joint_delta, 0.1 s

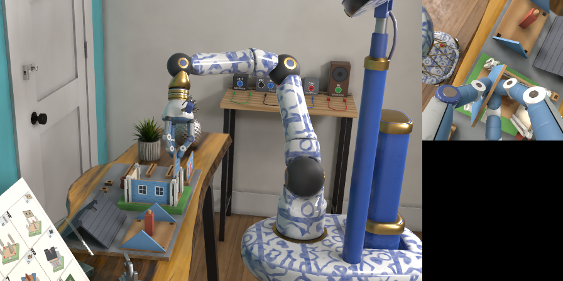R joints -95 -41 -78 101 -14 79 25, 425 2 172, 0 47 -88, 100 -9 -4, 1, tips 0 -10 147, 6 5 146, -6 5 146. Torso joints 521. Base. Camera 316 1500 753, 1 -94 -34, -100 -2 3

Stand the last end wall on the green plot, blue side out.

R501498496509497491498499t500513493i488491491m511492492 B500500500
